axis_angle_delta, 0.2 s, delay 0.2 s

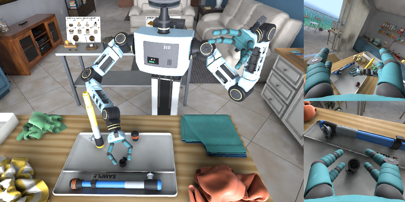R 605 -61 48, 64 45 -63, 57 -82 0, 49, tips 19 -33 131, 19 33 131, -19 32 131, -19 -32 131. L 406 295 531, 79 -61 -7, -54 -74 39, 112, tips 19 66 131, 19 -66 131, -19 -66 131, -19 66 131. Base. Camera 1033 208 765, -76 -22 -61, -27 96 -1

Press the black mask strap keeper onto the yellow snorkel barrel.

right position: 0.5 0.3 -1.5; rotation: -0.32 -0.89 -0.33 0.3; gripper: 5.0; thumb: 0.0 0.0 0.0; index: 0.0 0.0 0.0; middle: 0.0 0.0 0.0; ring: 0.0 0.0 0.0
left position: 0.0 0.0 0.0; rotation: 0.51 -0.82 -0.25 0.1
base: 0.0 0.0 0.0
